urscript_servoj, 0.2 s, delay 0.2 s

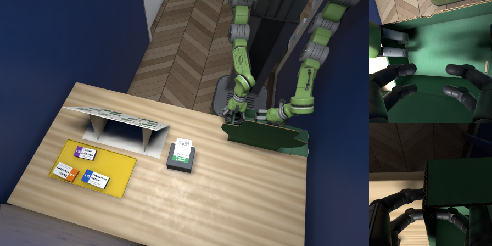R joints -13 -23 61 60 25 -94 -48, 529 -113 25, 34 1 -94, 1 100 1, 5, tips 18 -10 128, 18 11 128, -18 12 128, -18 -10 128. L joints -11 8 62 32 62 -123 -41, 564 18 117, -3 -32 -95, 14 94 -33, 42, tips 19 30 131, 18 -28 131, -18 -29 131, -18 29 131. Torso joints 712. Base. Camera 1112 -249 1101, -42 -9 -90, -24 97 2
servoj([-0.2231, -0.4038, 1.0728, 1.0440, 0.4287, -1.6479, -0.8354]) # right
rq_move(245) # right
set_thumb([0.018, -0.010, 0.128]) # right
set_index([0.018, 0.011, 0.128]) # right
set_middle([-0.018, 0.012, 0.128]) # right
set_ring([-0.018, -0.010, 0.128]) # right
servoj([-0.1981, 0.1414, 1.0742, 0.5634, 1.0786, -2.1474, -0.7113]) # left
rq_move(170) # left
set_thumb([0.019, 0.030, 0.131]) # left
set_index([0.018, -0.028, 0.131]) # left
set_middle([-0.018, -0.029, 0.131]) # left
set_ring([-0.018, 0.029, 0.131]) # left
set_torso([0.712])
set_base([0.000, 0.000, 0.0000])

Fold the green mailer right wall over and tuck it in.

servoj([-0.2193, -0.3954, 1.0598, 1.0322, 0.4279, -1.6373, -0.8406]) # right
rq_move(255) # right
set_thumb([0.018, 0.003, 0.118]) # right
set_index([0.018, -0.011, 0.113]) # right
set_middle([-0.018, -0.011, 0.113]) # right
set_ring([-0.018, 0.013, 0.109]) # right
servoj([-0.2837, 0.3704, 0.8439, 0.4679, 1.2261, -1.9223, -0.8781]) # left
set_thumb([0.019, 0.029, 0.131]) # left
set_index([0.018, -0.029, 0.131]) # left
set_middle([-0.018, -0.029, 0.130]) # left
set_base([0.000, 0.000, -0.0001])
